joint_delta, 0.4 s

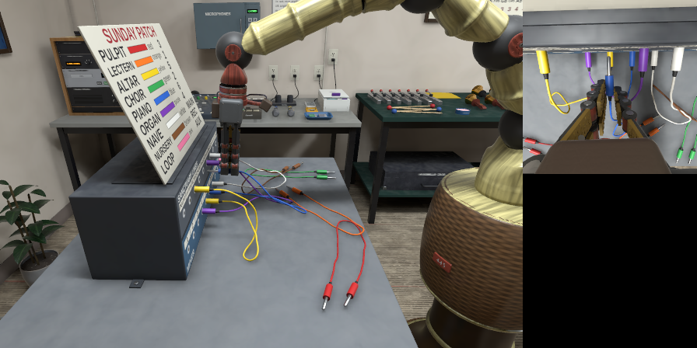R joints 17 33 16 65 0 62 0, 739 -218 153, 8 -2 -100, -31 -95 -1, 12. Torso joints 182. Base. Camera 894 553 494, -27 -87 -42, -95 30 -1

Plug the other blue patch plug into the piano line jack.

R498515493482492509510488 B500500500
